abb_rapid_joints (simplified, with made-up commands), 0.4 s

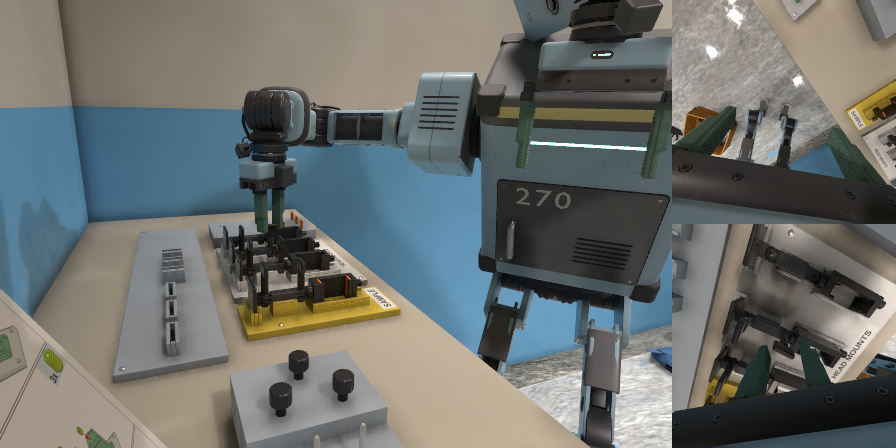R joints -39 81 78 120 91 -97 113, 350 -500 83, 0 0 -100, -100 2 0, 34. L joints 147 13 -87 94 116 -96 84, 432 -4 250, 0 0 -100, 0 -100 0, 110. Torso joints 344. Base. Camera 969 -13 300, -84 -47 -27, -49 87 2
T_ROB_R: MoveAbsJ [-38.9,81.0,77.6,120.3,90.9,-97.5,113.1], v10, fine, tool0;
T_ROB_R: g_MoveTo 34.3;
T_ROB_L: MoveAbsJ [147.4,12.5,-87.0,94.1,116.1,-96.4,83.7], v10, fine, tool0;
T_ROB_L: g_MoveTo 110.0;
Set_torso [344.4];
Set_base [0.0,0.0,0.0];

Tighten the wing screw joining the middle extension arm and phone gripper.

T_ROB_R: MoveAbsJ [-40.1,81.2,78.7,120.5,90.8,-97.4,60.3], v20, fine, tool0;
